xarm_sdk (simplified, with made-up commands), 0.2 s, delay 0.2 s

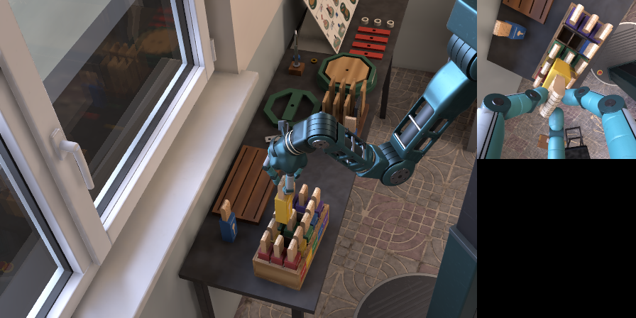R 209 420 333, 9 6 -99, -75 -65 -11, 17, tips 0 -20 152, 13 8 151, -14 8 150. Base. Camera -703 859 1527, 64 -23 -73, -42 -90 -9
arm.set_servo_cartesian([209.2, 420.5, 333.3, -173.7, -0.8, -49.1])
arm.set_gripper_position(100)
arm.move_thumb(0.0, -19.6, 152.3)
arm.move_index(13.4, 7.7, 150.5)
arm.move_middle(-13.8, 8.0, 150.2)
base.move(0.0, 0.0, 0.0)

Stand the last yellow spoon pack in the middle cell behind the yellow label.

arm.set_servo_cartesian([192.2, 430.7, 279.3, -174.9, -0.2, -49.3])
arm.set_gripper_position(13)
arm.move_thumb(0.0, -3.7, 144.5)
arm.move_index(9.8, -2.3, 146.6)
arm.move_middle(-10.8, -2.1, 146.4)
